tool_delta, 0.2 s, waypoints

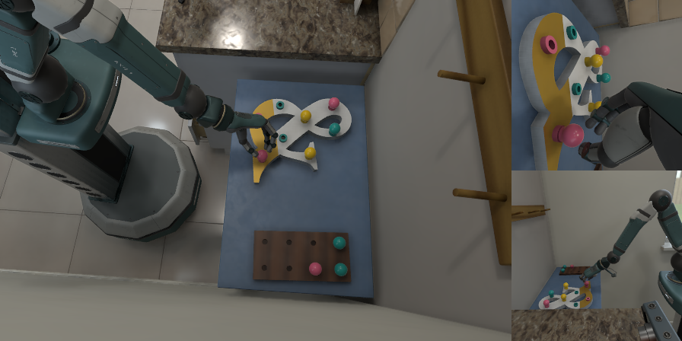R 13 813 331, 32 79 -53, 89 -6 44, 21, tips 15 29 124, 24 64 126, 6 66 125. Base. Camera 895, 0 95 32, 100 0 0

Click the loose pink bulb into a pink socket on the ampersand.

R496501500506513510487t500507500i500496500m500493500 B500500500
